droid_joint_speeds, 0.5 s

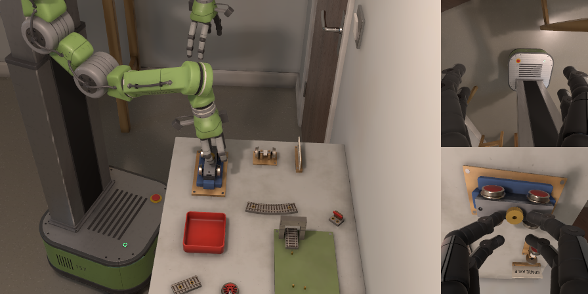R joints 4 -6 48 70 140 128 15, 544 -203 80, 18 10 -98, -45 89 1, 31, tips 19 -23 147, 18 24 147, -18 23 147, -18 -23 146. L joints -6 -59 94 82 110 159 -154, 350 169 160, 0 0 -100, 0 -100 0, 126, tips 18 74 147, 18 -74 147, -18 -74 147, -18 74 147. Torso joints 775. Base. Camera 982 -1266 1148, -28 69 -67, 93 38 1

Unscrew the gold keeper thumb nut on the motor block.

[-0.17, 0.12, -0.21, 0.14, -0.54, 0.14, 2.01, 0.75, 0.000, 0.000, 0.000, 0.000, 0.000, 0.000, 0.000, 0.000, 0.000, 0.000, 0.000, 0.000, 0.00, 0.00, 0.00, 0.00, 0.00, 0.00, 0.00, 0.00, 0.000, 0.000, 0.000, 0.000, 0.000, 0.000, 0.000, 0.000, 0.000, 0.000, 0.000, 0.000, 0.000, 0.000, 0.000, 0.000]
